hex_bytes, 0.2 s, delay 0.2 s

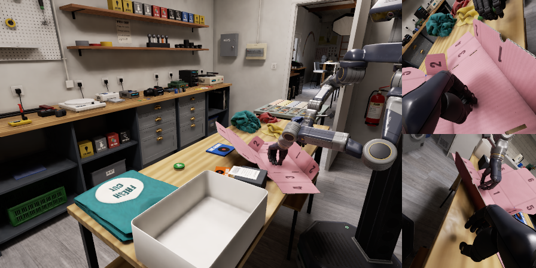R 592 493 1218, -4 100 -3, -71 -5 -70, 30, tips 15 25 124, 21 69 126, 3 69 125, -12 70 122, -28 72 109. L 388 520 1027, -2 100 1, 5 1 -100, 0, tips 12 -44 119, 23 -45 124, 2 -48 124, -12 -51 122, -27 -53 110. Base. Camera 1336, 0 33 94, 100 1 0

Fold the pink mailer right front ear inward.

74C7FA7E67F58057E68868007DA80080082680080082780080082D800800826800800800800800800800FEC800800800800800800800800800800800800800800800800800800
